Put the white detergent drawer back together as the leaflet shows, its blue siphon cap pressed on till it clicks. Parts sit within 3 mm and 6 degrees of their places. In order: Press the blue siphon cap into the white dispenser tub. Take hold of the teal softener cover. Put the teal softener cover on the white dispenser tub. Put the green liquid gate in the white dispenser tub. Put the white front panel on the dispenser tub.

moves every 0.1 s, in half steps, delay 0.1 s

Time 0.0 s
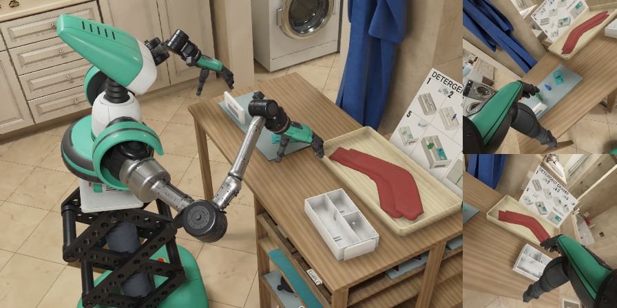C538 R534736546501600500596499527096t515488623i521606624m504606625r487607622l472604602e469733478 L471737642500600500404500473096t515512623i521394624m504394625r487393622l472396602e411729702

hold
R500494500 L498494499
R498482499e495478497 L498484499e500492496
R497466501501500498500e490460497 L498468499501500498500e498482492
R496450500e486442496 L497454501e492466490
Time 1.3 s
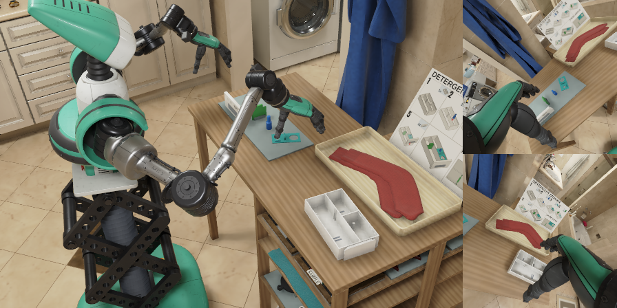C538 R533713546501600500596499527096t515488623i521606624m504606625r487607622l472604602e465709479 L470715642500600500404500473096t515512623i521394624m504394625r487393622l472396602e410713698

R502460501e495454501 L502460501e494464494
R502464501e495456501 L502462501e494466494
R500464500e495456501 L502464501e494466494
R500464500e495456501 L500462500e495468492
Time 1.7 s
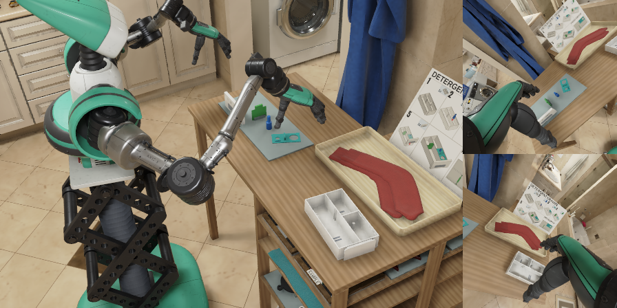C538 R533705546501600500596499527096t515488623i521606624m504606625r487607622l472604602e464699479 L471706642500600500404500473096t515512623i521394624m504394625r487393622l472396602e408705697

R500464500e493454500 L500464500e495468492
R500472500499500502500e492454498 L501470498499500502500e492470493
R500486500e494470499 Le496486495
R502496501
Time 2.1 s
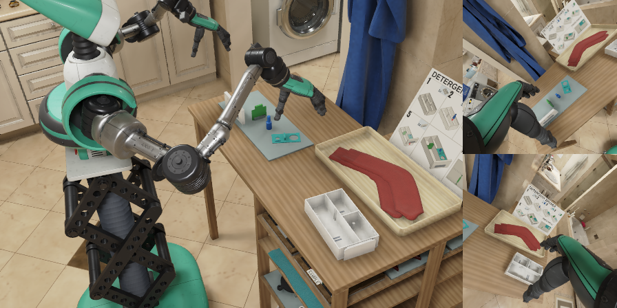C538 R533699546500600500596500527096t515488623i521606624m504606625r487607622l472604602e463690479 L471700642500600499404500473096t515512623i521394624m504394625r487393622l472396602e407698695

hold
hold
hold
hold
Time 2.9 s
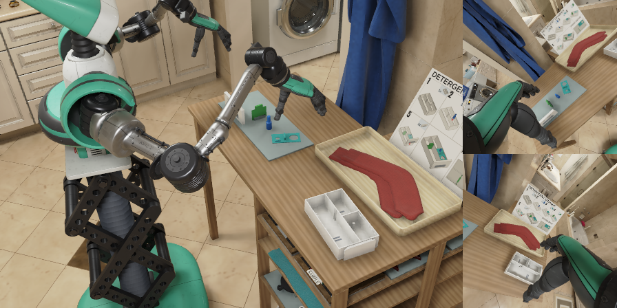C538 R533698544501600500597500526096t515488623i521606624m504606625r487607622l472604602e462689478 L472700641500600499403500475096t515512623i521394624m504394625r487393622l472396602e408698695

B515483455
B518478444
B521475434
R500500496 B523472427
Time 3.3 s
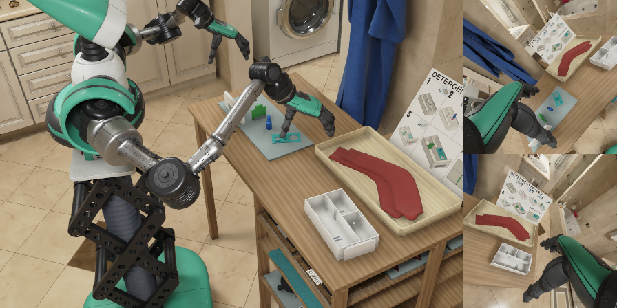C538 R536699519500600500599500513096t515488623i521606624m504606625r487607622l472604602e457689465 L488700623500600499401499488096t515512623i521394624m504394625r487393622l472396602e429698686

B525470422
B526468419
B526468417
B525468419
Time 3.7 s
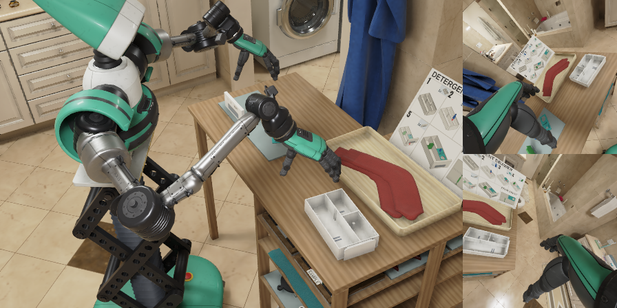C538 R533699478500600500600500490096t515488623i521606624m504606625r487607622l472604602e444689443 L509700590499600500400499510096t515512623i521394624m504394625r487393622l472396602e464698665

B524470423
B523472429
L496498502 B520476437
B517480448
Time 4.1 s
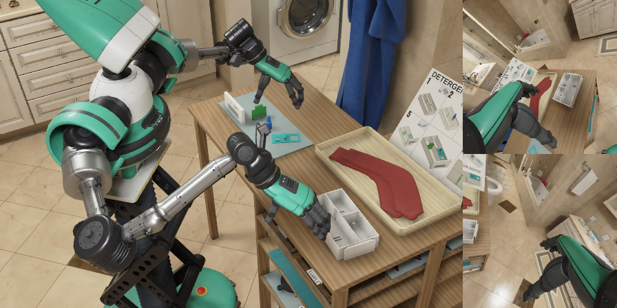C538 R521699439500600500595500470096t515488623i521606624m504606625r487607622l472604602e426689424 L521700554499600500405499531096t515512623i521394624m504394625r487393622l472396602e494698637

B513485459
B509490472
B505495485
hold
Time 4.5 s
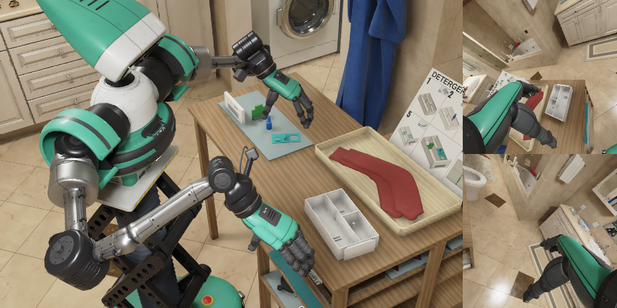C538 R512699421500600500592500460096t515488623i521606624m504606625r487607622l472604602e415689415 L524700536499600500408499540096t515512623i521394624m504394625r487393622l472396602e507698618

hold
hold
hold
hold
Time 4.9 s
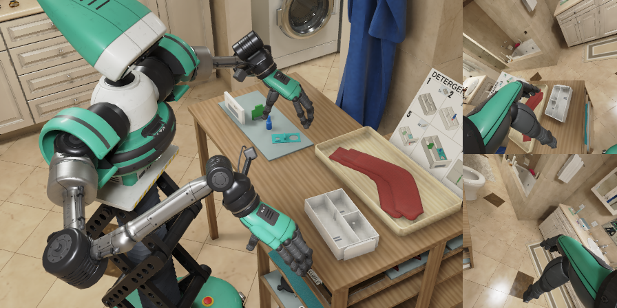C538 R511699422500600500591500460096t515488623i521606624m504606625r487607622l472604602e414689415 L524700536499600500409500541096t515512623i521394624m504394625r487393622l472396602e508698617

hold
Lr500504501
Li501500500m501500500r500524499l501512505
Li502500500m502500500r501558481l504543504
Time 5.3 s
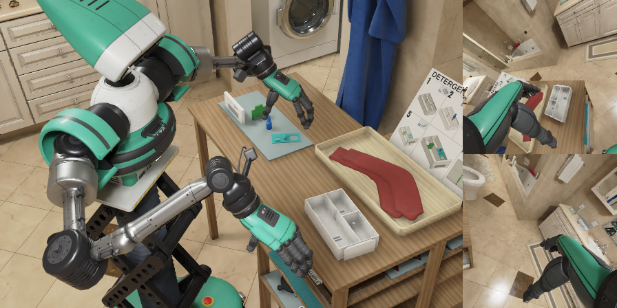C538 R511699421500600500592500460096t515488623i521606624m504606625r487607622l472604602e414689415 L524700536499600500409499541096t515512623i521394624m504394625r488395622l472396602e508698617

Lr502560455l507563481
Li502500500r503540449l506551455
Ll503523457
hold
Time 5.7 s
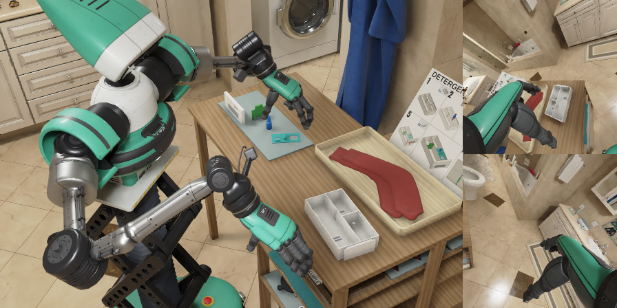C538 R511699422500600500592500460096t515488623i521606624m504606625r487607622l472604602e414689415 L524700536499600500409499541096t515512623i523395624m506394625r490460576l479462576e508698617

Ll500500494
Lr500499496l500500496
hold
L503500499499502502500r500500498
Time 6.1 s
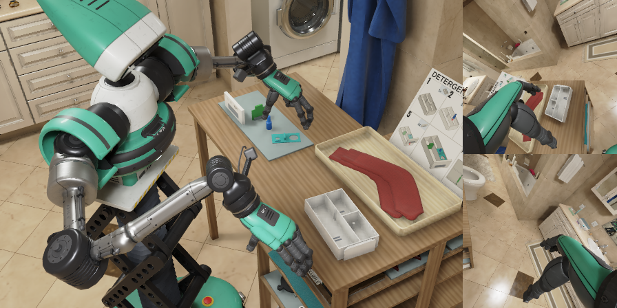C538 R511699422500600500592500460096t515488623i521606624m504606625r487607622l472604602e414689415 L524700536499600500409500541096t515512623i524395624m506394625r490460567l478461561e508698617

L504500500496506502500e496516500
L508502502494508506500e492528498
L511502504493512508500e489536498
L516504508491512507500e486538501
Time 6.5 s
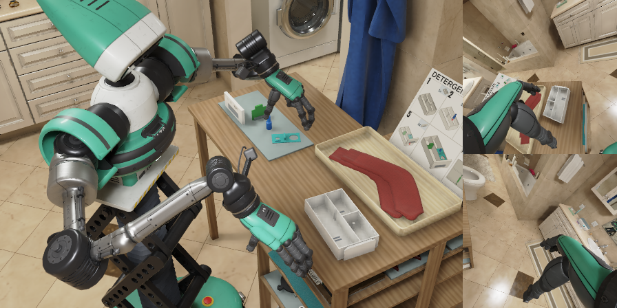C538 R511699422500600500592500460096t515488623i521606624m504606625r487607622l472604602e414689415 L525700536496600497410498544096t515512623i524395624m506394625r490460567l478461560e507701617

L522506511489514507500e480544502
L526510518488514509500e475552503
L531514526486514508500e469556505
L536522538484512507500e463560508
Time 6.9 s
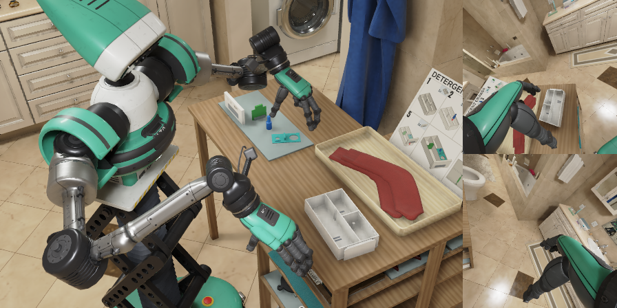C538 R511699422500600500592500460096t515488623i521606624m504606625r487607622l472604602e414688415 L530702538490599490415497553096t515512623i524395624m506394625r490460567l478461560e504710617

L542528551484508507500e456562511
L545536564484506507500e447562515
L546546579485502502500e438560519
L546556595486500501500e428558522
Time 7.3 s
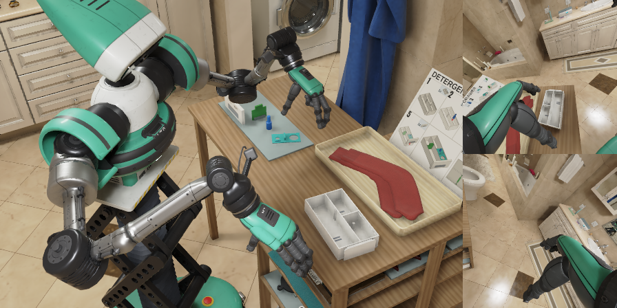C538 R511699422500600500592500460096t515488623i521606624m504606625r487607622l472604602e414689415 L538708549484597479418499558096t515512623i524395624m506394625r490460567l478461560e495722619

L542566613488496500500e421554523
L535574628491492499500e415546526
L524580643497486498500e410540530
L512582656500484496500e406530532
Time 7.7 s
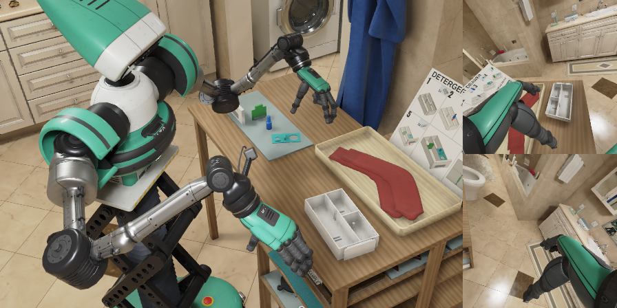C538 R511699422500600500592500460096t515488623i521606624m504606625r487607622l472604602e414688415 L546722573486594470416505554096t515512623i524395624m506394625r490460567l478461560e479733624

L497580666506482494500e404522531
L482576671510482494500e404512531
L467568672515482495500e407502531
L455558669517482494500e413494529
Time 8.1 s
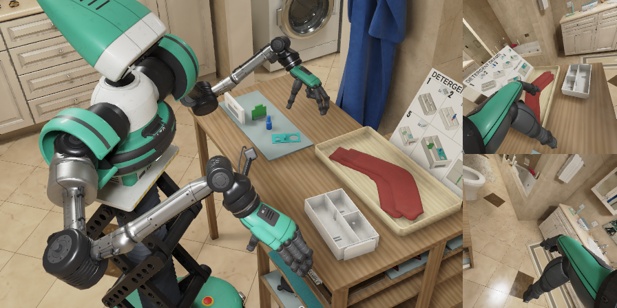C538 R511699422500600500592500460096t515488623i521606624m504606625r487607622l472604602e414689415 L545738607493596472410506543096t515512623i524395624m506394625r490460567l478461560e460738630

L446546661521484496500e416488527
L440534651523484497500e426484523
L441522635523486497500e434480521
L442512617522488499500e443480517
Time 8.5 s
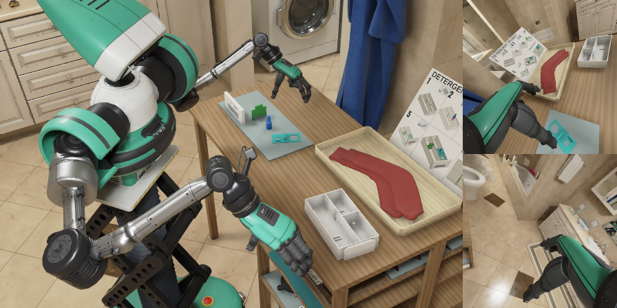C538 R511699422500600500592500460096t515488623i521606624m504606625r487607622l472604602e414688415 L533747640499599486406504533096t515512623i524395624m506394625r490460567l478461560e443736635

L447506596519492500500e452482513
L457500577516494500500e463484511
L467500555512496500500e472488509
L481498533507496500500e483492506
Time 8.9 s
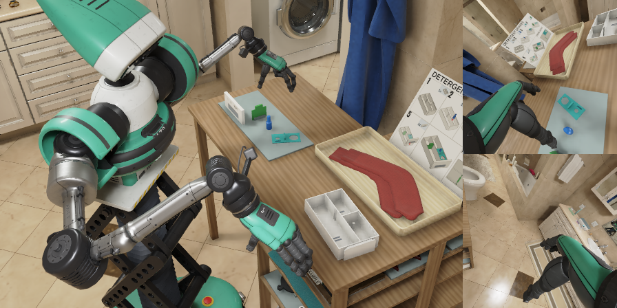C538 R511699422500600500592500460096t515488623i521606624m504606625r487607622l472604602e414688415 L523748659500600498404501528096t515512623i524395624m506394625r490460567l478461560e432733638

L492498514
hold
L500500500
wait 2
L500524500t500496501i500507501m500504500
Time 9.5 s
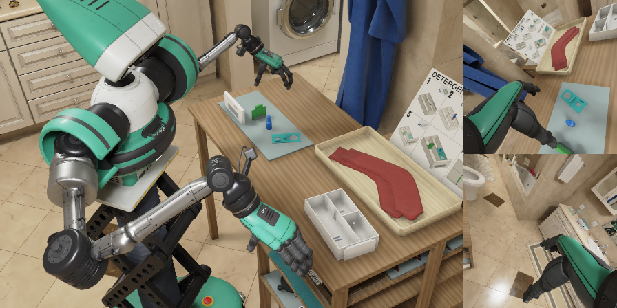C538 R511699422500600500592500460096t515488623i521606624m504606625r487607622l472604602e414689415 L521748662500600500404500527096t515512623i524395624m506394625r490460567l478461560e430732639

L500550500t500493501i500511501m500508500
L500580500t500489501i500514501m500512500
L503594499t500487500i500512500m500512500
L500586500t500488500i500511500m500512500
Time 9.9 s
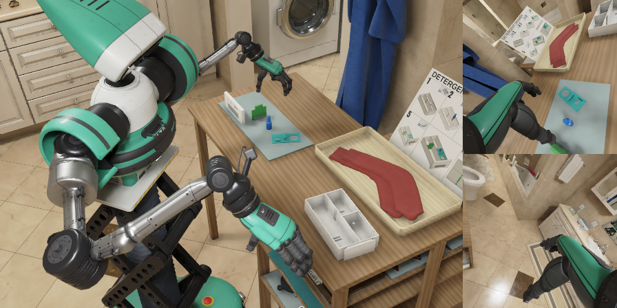C538 R511699422500600500592500460096t515488623i521606624m504606625r487607622l472604602e414689415 L521757662500600500404500527087t515505624i524406626m506401625r490460567l478461560e429734636

L500564500t500488500i500511500m500512500
L500536500t500486500i500511500m500512500
L500518500t500487500i500512500m500512500
L500506500t500489500i500512500m500512500
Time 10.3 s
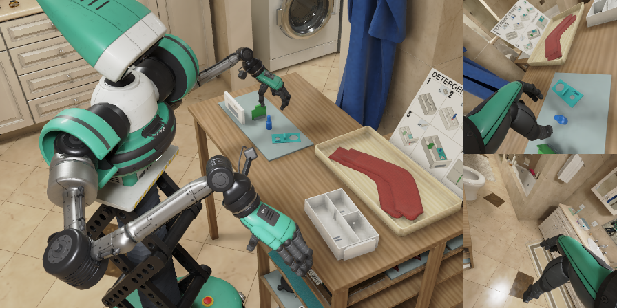C538 R511699422500600500592500460096t515488623i521606624m504606625r487607622l472604602e414689415 L521771662500600500404500527057t515490624i524420626m506416625r490460567l478461560e428737632

Lt500490500i500506500m500511500
L500500500t500498500i500504500m500505500
Lt500498500m500504500
Lt500501500i500502500m500501500
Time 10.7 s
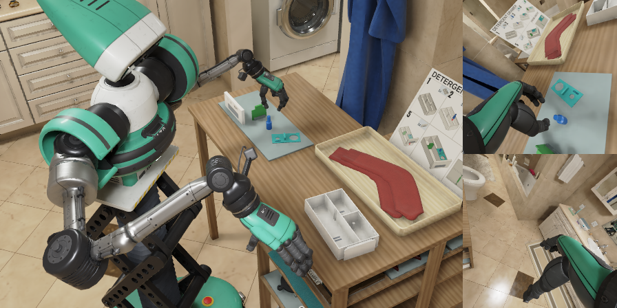C538 R511699422500600500592500460096t515488623i521606624m504606625r487607622l472604602e414689415 L521772662500600500404500527033t515479624i524431626m506430625r490460567l478461560e428737632

Lt500495499i500504499m500503499r500499499l501500499
Lt500498500i500500499m501500500l501500500
Lt500497500i500501500m500502500
Lt500494499i499502500m500503499r500500498l500500498
L492508498t500499500i500500501m500501500r499500500l499500500
L477526491i500498500m500498500r500500501l500500501
L471540490t500502501i500499500m500499501l500500501
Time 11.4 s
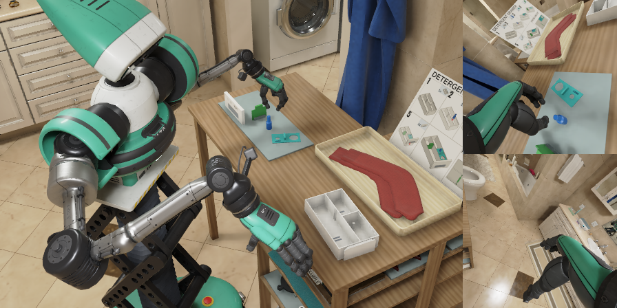C538 R511699422500600500592500460096t515488623i521606624m504606625r487607622l472604602e414689415 L521772662500600500404500527024t515473624i523434625m506433624r490460565l479461558e427737632

L479544492t500497500i500503500m500502500r501500500
L490536497t500499500i500502500m500502500r500501500
L498526499t500495500i500505500m500505500r499500500
L500514500t500496500i500505500m500504500r499500500
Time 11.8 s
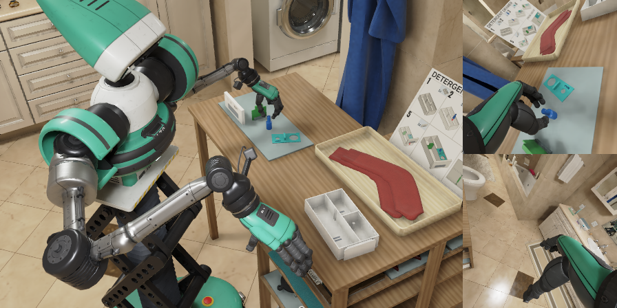C538 R511699422500600500592500460096t515488623i521606624m504606625r487607622l472604602e414689415 L516780661500600500404500527024t515473624i523434625m506434625r491460566l479461560e424739628

Li500505500m500505500
L500500500t500496500i500505500m500505500
Lt500496500i500505500m500505500
Li500505500m500505500
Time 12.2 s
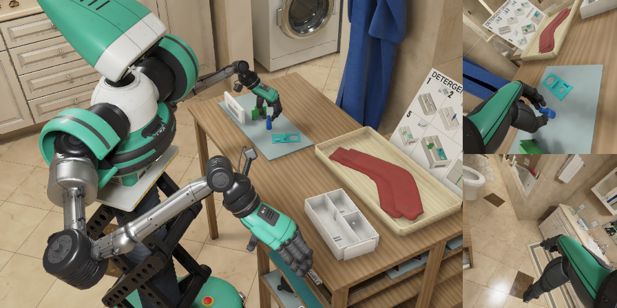C538 R511699422500600500592500460096t515488623i521606624m504606625r487607622l472604602e414689415 L516782661500600500404500527014t515469624i524440625m506439625r490460566l479461560e424739627

Lt500496500i500506500m500505500
Lt500496500i500506500m500505500
Lt500501500i500501500m500505500
Lt500496499i499503499m500501499
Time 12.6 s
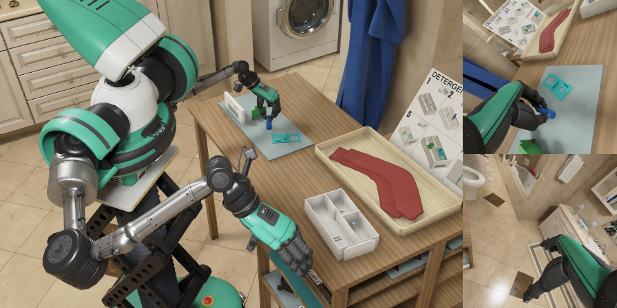C538 R511699422500600500592500460096t515488623i521606624m504606625r487607622l472604602e414689415 L516782661500600500404500527006t515466625i524445626m506444626r490460566l479461560e424739627

L500498500t500491497i499504498m500502498r500500498l500500499
L500482500t501487496i499505498m500502498r500500497l501500497
L500460500t501491497i499504498
L499434497t501491497i499505498m500504498r500500497
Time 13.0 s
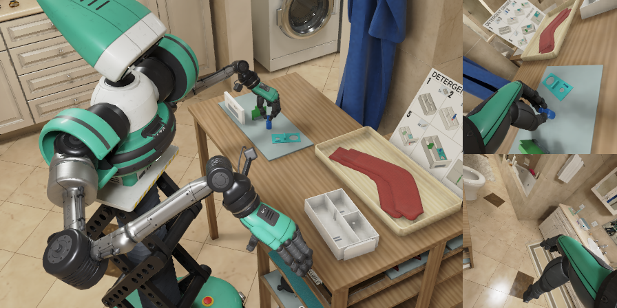C538 R511699422500600500592500460096t515488623i521606624m504606625r487607622l472604602e414689415 L516781661500600500404500527005t515465624i524445626m506445625r490460564l478461558e424739627

L501420491t501492498i499506498r500500497l501500498
L513432463t501491498l501500498
L525458431t501490497m499505498r500500497l500500498
L535482407t502488497i498506498l500500498
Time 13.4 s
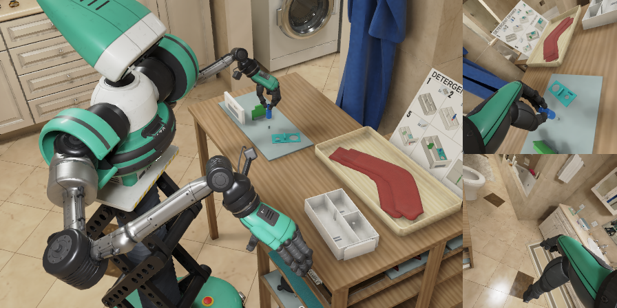C538 R511699422500600500592500460096t515488623i521606624m504606625r487607622l472604602e414689415 L517767658500600500404500527005t515465624i524446626m507445625r490460561l479461555e423737630

L537494399i498507498m499506498r500499497l500500498
L538498397l500499498
L540500398t501489496m500506497r500499498l500499498
L539500400
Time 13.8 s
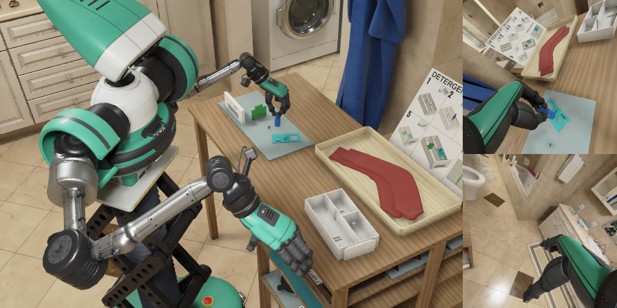C538 R511699422500600500592500460096t515488623i521606624m504606625r487607622l472604602e414689415 L525765638500600500404500527003t516464624i524446626m506445625r490460558l479460553e425739628

L537498399e533520480
L537498399500500500500r500499499l500499499
L538498397
L538498397
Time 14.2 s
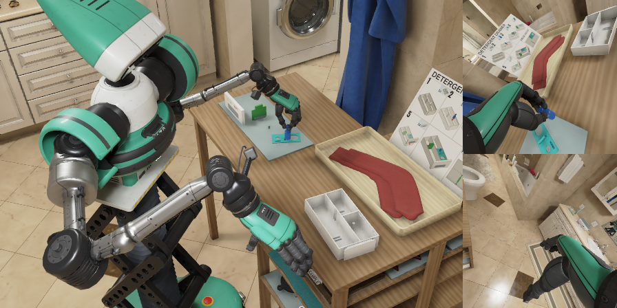C538 R511699422500600500592500460096t515488623i521606624m504606625r487607622l472604602e414689415 L533765618500600500404500527003t516464624i524446626m506445625r490459557l478459552e432743624

L537498399r500499499
L536500400
L539500400
L539498400
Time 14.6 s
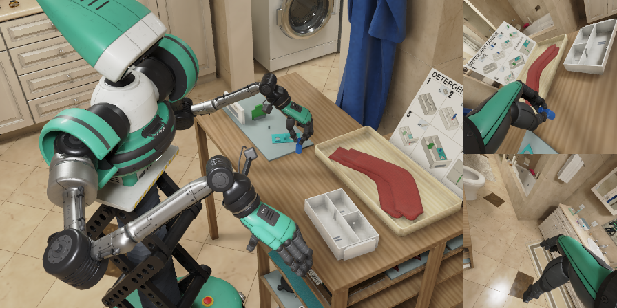C538 R511699422500600500592500460096t515488623i521606624m504606625r487607622l472604602e414689415 L541765597500600500404500527003t516464624i524446626m506445625r490458556l478459551e442746620

L539498400e560514454
L537498399
L538498397
L537498399
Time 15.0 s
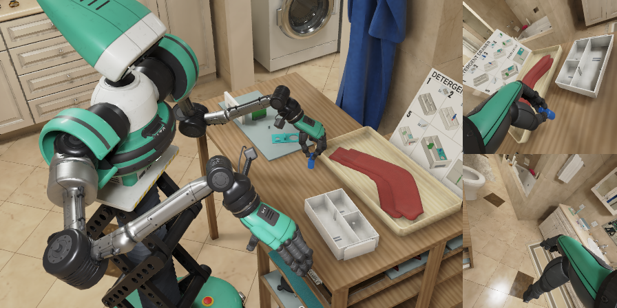C538 R511699422500600500592500460096t515488623i521606624m504606625r487607622l472604602e414689415 L549765576500600500404500527003t516464624i524446626m506445625r490458556l478459551e454749612

L537500399
L539500400
L539498400
L539498400
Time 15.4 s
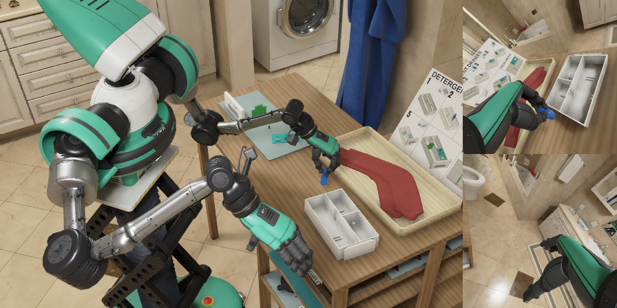C538 R511699422500600500591500460096t515488623i521606624m504606625r487607622l472604602e414689415 L556765555500600500404500527003t516464624i524446626m506445625r490458556l478459551e466749601

L538498397e555480442
L538500397500498500500e560472454
L537502403e564466466
L528510426e544474473
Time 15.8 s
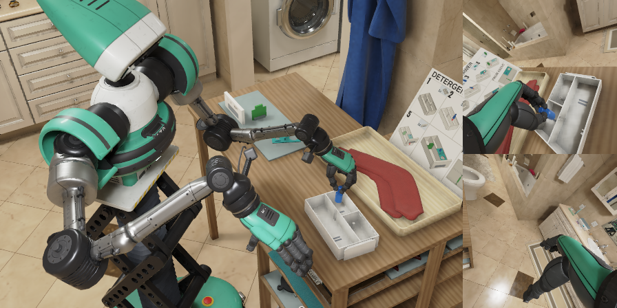C538 R511699422500600500592500460096t515488623i521606624m504606625r487607622l472604602e414688415 L564765534499600500404499527003t516464624i524446626m506445625r490458556l478459551e478745589

L520518451e522486478
L509520477
L502514492i498507497m500505498r499499500
hold
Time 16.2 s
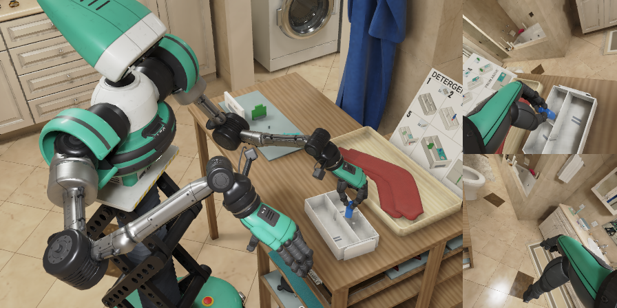C538 R511699422500600500592500460096t515488623i521606624m504606625r487607622l472604602e414689415 L569768523499600501404499527003t516464624i524446626m506445625r490458556l478459551e484741584

L499502502
hold
hold
L500500500
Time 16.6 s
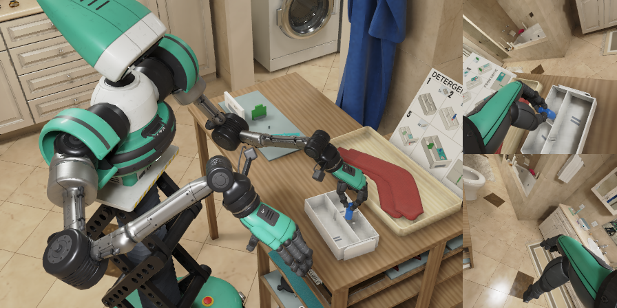C538 R511699422500600500592500460096t515488623i521606624m504606625r487607622l472604602e414689415 L569769523500600500404500527003t515464624i524447626m506445625r490457556l478459551e484742584

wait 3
L505502503498500499500
L510504506
L514504508497500498500
L515504506
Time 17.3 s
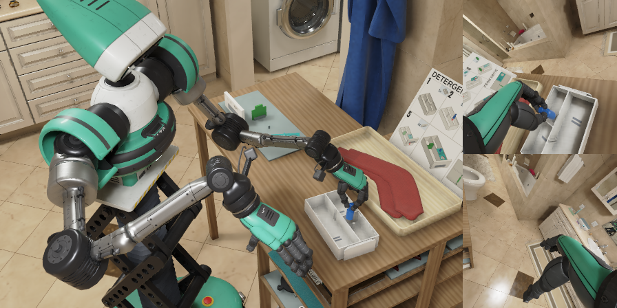C538 R511699422500600500592500460096t515488623i521606624m504606625r487607622l472604602e414689415 L570770523500600499404500527003t515464624i524447626m506445625r490457556l478459551e484741584

L514506508497500498500
L512506507
L507512504
L502520501
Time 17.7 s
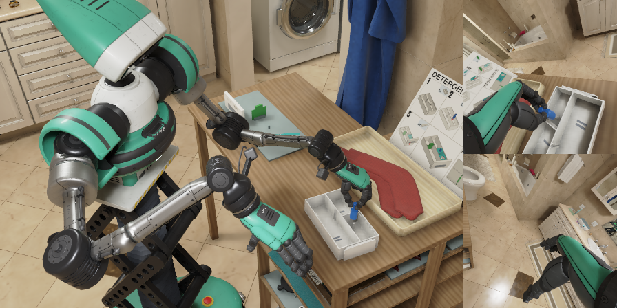C538 R511699422500600500592500460096t515488623i521606624m504606625r487607622l472604602e414689415 L573771525501600497404502527003t515464624i524447626m506445625r490457556l478459551e484741585

L500526500
L500526500
L500520500
L500514500
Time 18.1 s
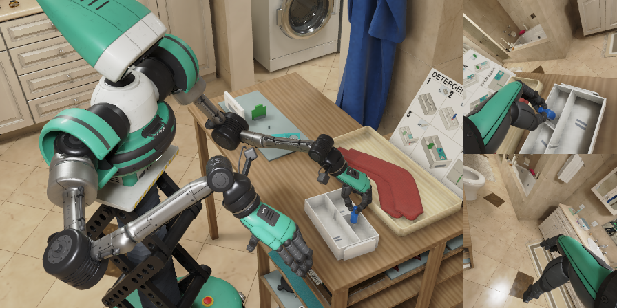C538 R511699422500600500592500460096t515488623i521606624m504606625r487607622l472604602e414689415 L573776525501600497404502527003t515464624i524447626m506445625r490457556l478459551e484742585

L500512500
L500512500
hold
hold
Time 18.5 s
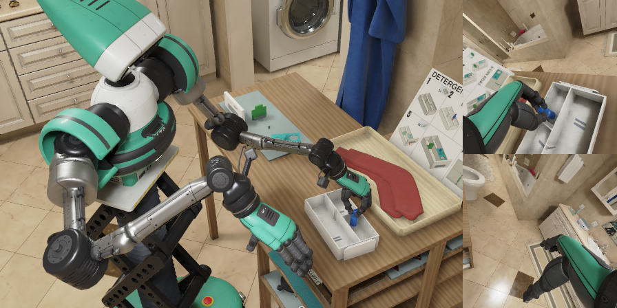C538 R511699422500600500592500460096t515488623i521606624m504606625r487607622l472604602e414689415 L573779525501600497404502527003t515464624i524447626m506445625r490457556l478459551e483742585

hold
L499510502t502487496i497508497m500506497
L499522502t502484494i497510496m500508496
L500524500
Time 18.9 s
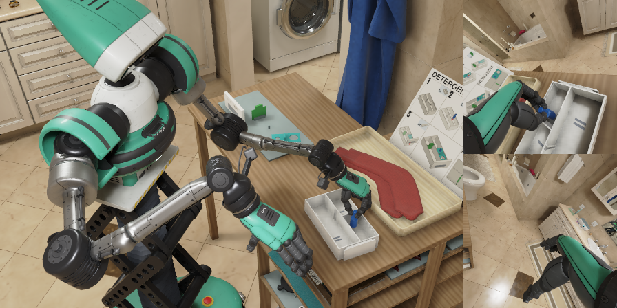C538 R511699422500600500592500460096t515488623i521606624m504606625r487607622l472604602e414689415 L573780525501600497404502527003t516464624i524446626m506445625r490457556l478459551e483742585

L500516500t502483494
L500510500i497511496
L500510500
L498514499
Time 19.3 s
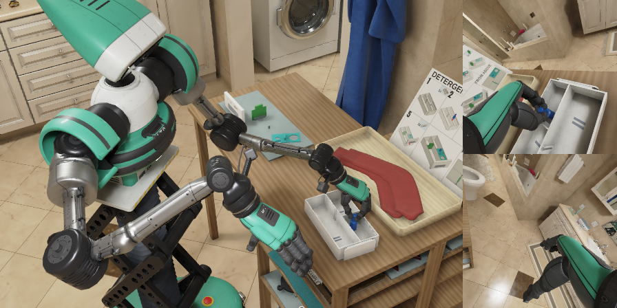C538 R511699422500600500592500460096t515488623i521606624m504606625r487607622l472604602e414689415 L573783525502600497404502527003t516464624i524447626m506445625r490457556l478459551e482743585

L497516501
hold
L499514502
hold
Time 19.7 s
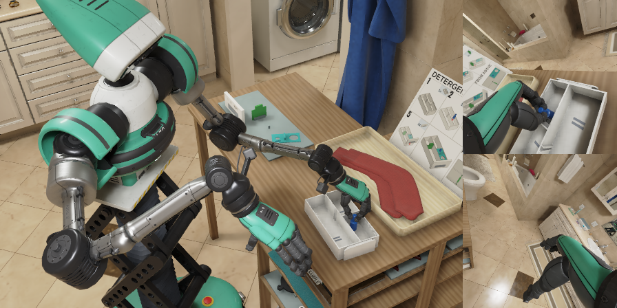C538 R511699422500600500592500460096t515488623i521606624m504606625r487607622l472604602e414689415 L573783525502600497404503527003t515464624i523447626m506446625r490457556l478459551e482743585

hold
L499508502
L499502502
L499496502
L500490500
L500490500
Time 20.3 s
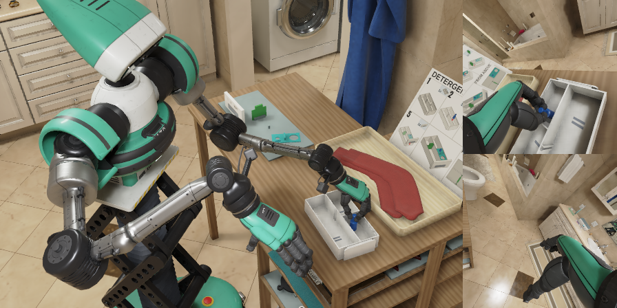C538 R511699422500600500591500460096t515488623i521606624m504606625r487607622l472604602e414689415 L573783525501600497404502527003t516464624i523447626m507445625r490457556l478459551e482743585

L500490500
hold
hold
hold
L500502500
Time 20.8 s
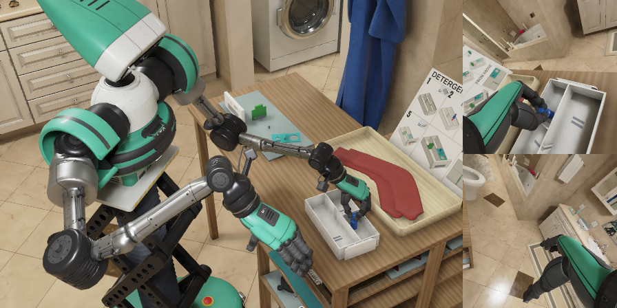C538 R511699422500600500592500460096t515488623i521606624m504606625r487607622l472604602e414689415 L573782525502600497404502527003t516465624i523447626m506445625r490457556l478459551e482743585

L500506500t501487496i498507497m499506497
L498506499t500495499i499503499m500502499
Lt500501500i500499500m500499500
Lt500501500i500499500m501498500
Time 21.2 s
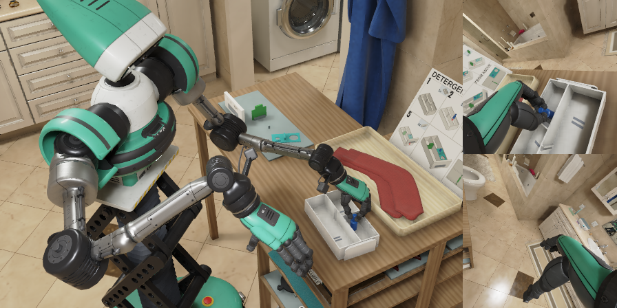C538 R511699422500600500592500460096t515488623i521606624m504606625r487607622l472604602e414689415 L573783525502600497404502527004t515465625i523446626m506445625r490457556l478459551e482743585

Lt500502500i500498500m500498500
Lt500502500i500498500m500497500
Lt500505500i500493500m500495500r500501501l500501501
Lt500503500i500490500m500494500r500500503l501502503
Lt500501500i500494499m500497500r500501504l501502505
